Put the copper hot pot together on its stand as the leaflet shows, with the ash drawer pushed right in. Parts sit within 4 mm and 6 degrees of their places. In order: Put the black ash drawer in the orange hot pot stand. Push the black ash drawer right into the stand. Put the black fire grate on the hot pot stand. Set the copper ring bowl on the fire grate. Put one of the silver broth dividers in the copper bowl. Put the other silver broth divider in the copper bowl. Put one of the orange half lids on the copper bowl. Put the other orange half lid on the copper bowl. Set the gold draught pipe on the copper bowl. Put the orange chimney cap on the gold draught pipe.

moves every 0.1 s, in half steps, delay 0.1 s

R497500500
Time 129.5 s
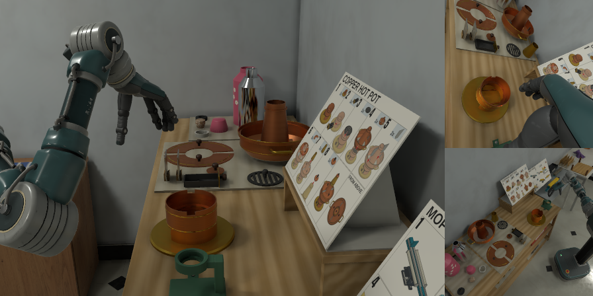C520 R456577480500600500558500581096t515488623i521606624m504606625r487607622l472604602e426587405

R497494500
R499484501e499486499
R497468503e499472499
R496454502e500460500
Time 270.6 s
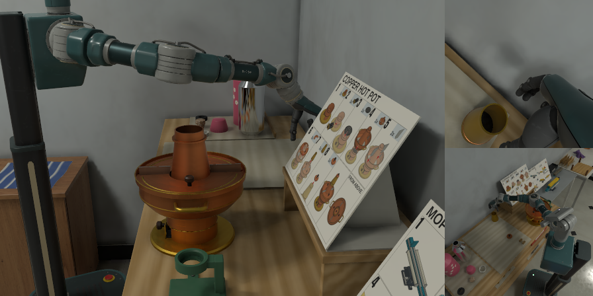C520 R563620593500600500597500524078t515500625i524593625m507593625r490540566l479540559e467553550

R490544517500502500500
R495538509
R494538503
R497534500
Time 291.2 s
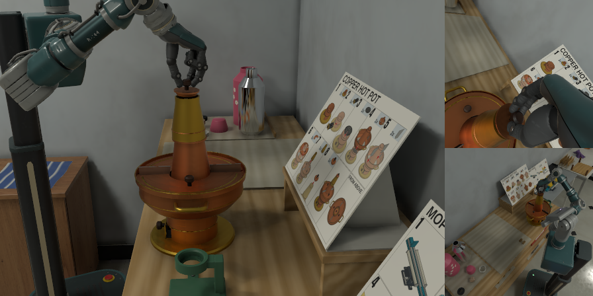C520 R478558514499600501583500555013t515531624i524557625m506561626r490543555l478541551e392554501

R500510503
R499512501m499488494
R499512501
R497510503
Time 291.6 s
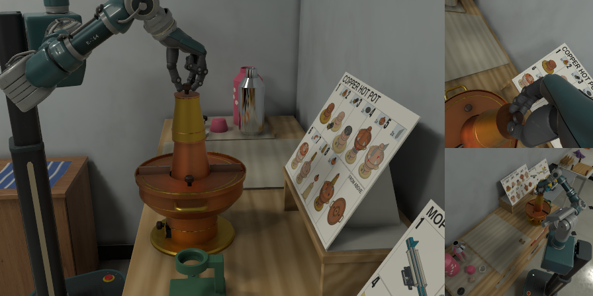C520 R478560514499600501583500555013t515531624i524557625m506560625r490543555l478541551e390554501

R497508503
R500498503
hold
hold
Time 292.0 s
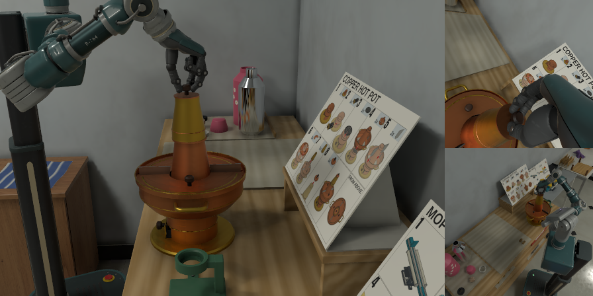C520 R478561514499600501583500555013t515531624i524557625m505560625r490543555l478541551e390554501

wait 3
Rt500512497i499496499m500492497
Rt500503499i500499499m500498499
Rt500499500i500501500m500501500
Rt500499500i500501500m500501500
Rt500499500i500502500m500502500
Rt500498500i500503500m500502500
Rt500494500i500509500m500506500r500499502l500499501
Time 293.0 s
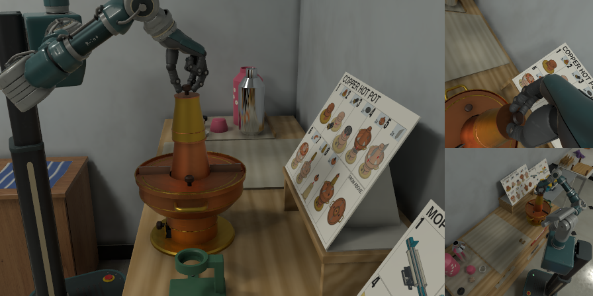C520 R478561514499600501583500555018t515528625i524559625m505563625r490543555l478541551e390554501

Rt500489500i500514500m501511500r500498504l500499503
Rt500486500i500518500m501516500r500497505l500499503
Rt500486500i500517500m501516500r500499506l501499506
Rl500500504
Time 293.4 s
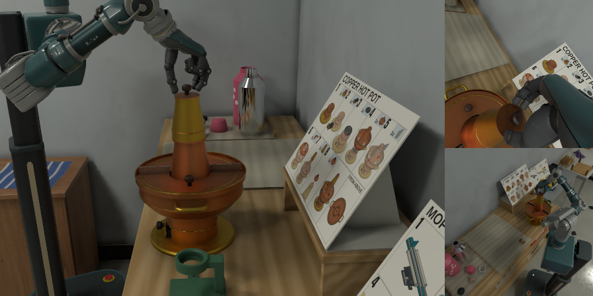C520 R478561514499600501583500555046t515516625i524576625m506577625r490540560l478540554e390554501

Rr500500504l500500503
Rl500500502
Rr500500502
R499496501
R497478503r500500501
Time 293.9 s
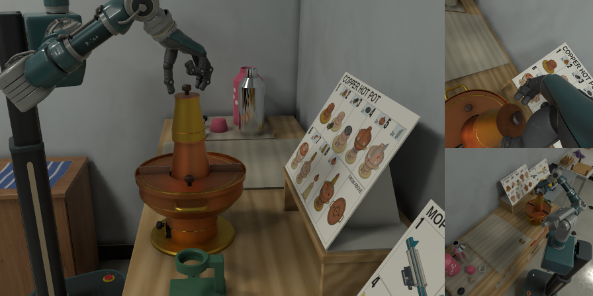C520 R478561514499600501583500555060t515509625i524584625m506584625r490541565l478540559e390554501

R496460507l501499501
R490458526
R482466546
R469476572
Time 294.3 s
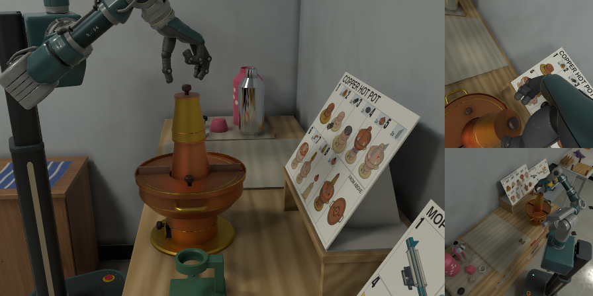C520 R476554517499600501583500555060t515509625i524584625m506584625r490540566l479539560e392553501

R459484593e486510501
R454490604e486512501
R455494605e492510500
R458498603500500500500e497504500
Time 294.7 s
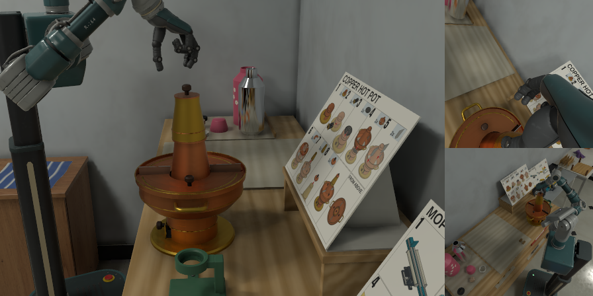C520 R468551536500600500583500555060t515509625i524584625m506584625r490540566l479539560e390554501

R461500597e503502500
R468500579
R477500555
R487500529
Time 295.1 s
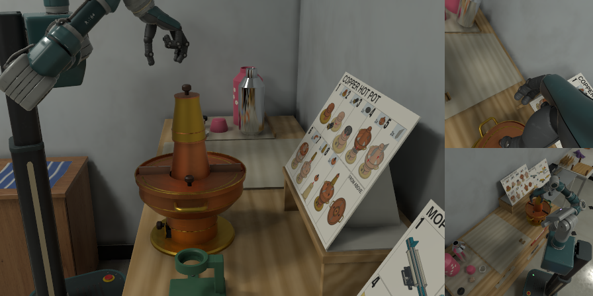C520 R461551554500600500583500555060t515509625i524584625m506584625r490540566l479539560e391554501

hold
hold
hold
hold
